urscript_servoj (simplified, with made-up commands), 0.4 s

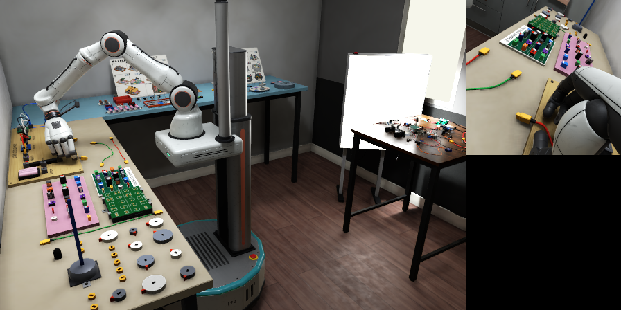R joints 27 44 87 -119 -95 83, 544 -126 864, -18 5 -98, 3 100 5, 14, tips 24 42 154, 24 92 157, 9 62 105, -14 57 94, -30 56 83. Torso joints 529. Base. Camera 606 1560 1516, -41 -82 -39, -89 45 -2
servoj([0.4640, 0.7642, 1.5128, -2.0843, -1.6566, 1.4412])
rq_move(229)
set_thumb([0.024, 0.042, 0.154])
set_index([0.024, 0.092, 0.157])
set_middle([0.009, 0.062, 0.105])
set_ring([-0.014, 0.057, 0.094])
set_little([-0.030, 0.056, 0.083])
set_torso([0.529])
set_base([0.000, 0.000, 0.0000])

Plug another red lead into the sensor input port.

servoj([0.4669, 0.7411, 1.5510, -2.1022, -1.6320, 1.4008])
rq_move(230)
set_thumb([0.025, 0.042, 0.154])
set_index([0.025, 0.091, 0.157])
set_middle([0.009, 0.063, 0.105])
set_little([-0.030, 0.056, 0.084])
